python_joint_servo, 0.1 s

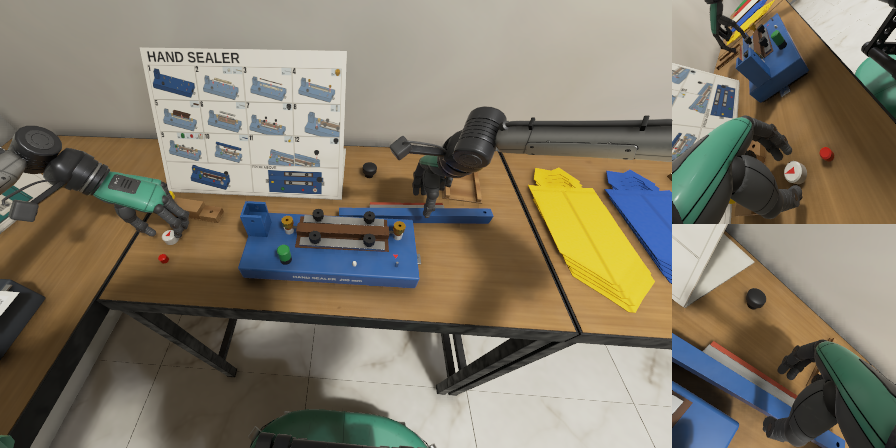R joints 106 40 -116 97 64 -52 66, 573 -141 50, -14 -1 -99, 99 5 -14, 55, tips 15 12 124, 24 82 125, 7 82 125, -10 40 66, -22 40 59. L joints 36 65 -28 80 105 -80 -82, 470 388 33, 0 0 -100, -16 99 0, 39, tips 15 -20 124, 24 -74 125, 7 -74 125, -10 -40 66, -22 -39 60. Torso joints 212. Base. Head 4 43. Camera 151 6 494, 61 6 -79, 8 -100 -1
right.servo_j([1.843, 0.707, -2.026, 1.684, 1.113, -0.911, 1.157])
right.gripper.move(0.055)
right.move_thumb(0.015, 0.012, 0.124)
right.move_index(0.024, 0.082, 0.125)
right.move_middle(0.007, 0.082, 0.125)
right.move_ring(-0.010, 0.040, 0.066)
right.move_little(-0.022, 0.040, 0.059)
left.servo_j([0.625, 1.138, -0.495, 1.403, 1.827, -1.403, -1.439])
left.gripper.move(0.039)
left.move_thumb(0.015, -0.020, 0.124)
left.move_index(0.024, -0.074, 0.125)
left.move_middle(0.007, -0.074, 0.125)
left.move_ring(-0.010, -0.040, 0.066)
left.move_little(-0.022, -0.039, 0.060)
torso.move(0.212)
base.move(0.000, 0.000, 0.000)
head.move(0.077, 0.746)

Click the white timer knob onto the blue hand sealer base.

right.gripper.move(0.056)
right.move_middle(0.007, 0.083, 0.125)
right.move_little(-0.021, 0.040, 0.059)
left.servo_j([0.620, 1.126, -0.500, 1.391, 1.816, -1.395, -1.450])
left.gripper.move(0.035)
left.move_thumb(0.015, -0.023, 0.124)
left.move_index(0.024, -0.071, 0.125)
left.move_middle(0.007, -0.071, 0.125)
left.move_little(-0.021, -0.039, 0.059)
